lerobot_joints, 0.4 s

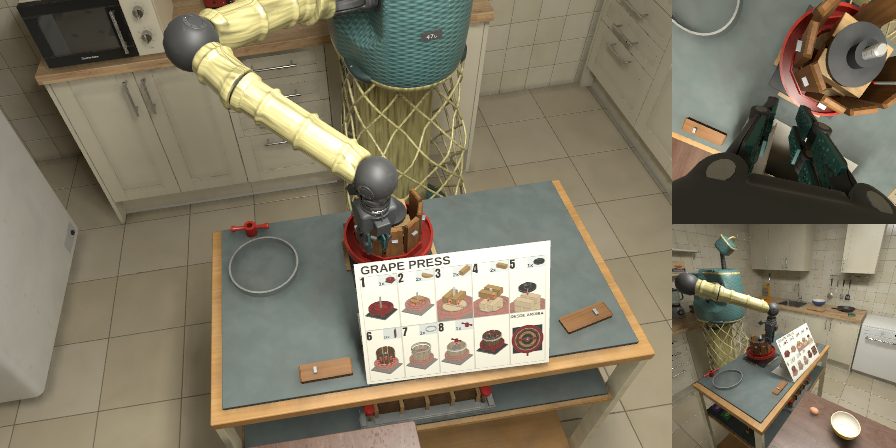R joints 113 52 54 103 106 76 37, 712 -320 1087, -14 -1 -99, -11 99 1, 26. Torso joints 815. Base. Camera 1508 -527 2110, -64 10 -76, 24 97 -8
{"j1.pos": 112.9, "j2.pos": 51.6, "j3.pos": 53.6, "j4.pos": 102.7, "j5.pos": 105.9, "j6.pos": 75.6, "j7.pos": 36.7, "grip.pos": 23, "t1.pos": 814.7, "forward.pos": 0.0, "left.pos": 0.0, "turn_left.pos": 0.0}

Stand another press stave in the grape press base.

{"j1.pos": 115.1, "j2.pos": 56.0, "j3.pos": 54.7, "j4.pos": 99.5, "j5.pos": 103.2, "j6.pos": 80.3, "j7.pos": 13.2, "grip.pos": 23, "t1.pos": 815.4, "forward.pos": -0.1, "left.pos": 0.0, "turn_left.pos": 0.0}
